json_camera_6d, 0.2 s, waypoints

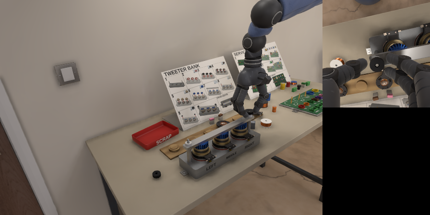R 352 10 844, 11 91 40, -96 21 -21, 36, tips 0 -30 176, 15 29 178, -15 29 178. Base. Camera 1382, -11 -91 -40
{"arm": {"position": [0.352, 0.010, 0.844], "rotation": [0.274, 0.356, -0.893, -0.955, 0.206, -0.211], "gripper": 0.036, "thumb": [0.000, -0.030, 0.176], "index": [0.015, 0.029, 0.178], "middle": [-0.015, 0.029, 0.178]}, "base": [0.000, 0.000, 0.000]}

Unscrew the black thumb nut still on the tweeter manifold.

{"arm": {"position": [0.353, 0.010, 0.843], "rotation": [-0.121, 0.408, -0.905, -0.987, 0.049, 0.154], "gripper": 0.036, "thumb": [0.000, -0.029, 0.177], "index": [0.015, 0.030, 0.178], "middle": [-0.015, 0.029, 0.178]}, "base": [0.000, 0.000, 0.000]}
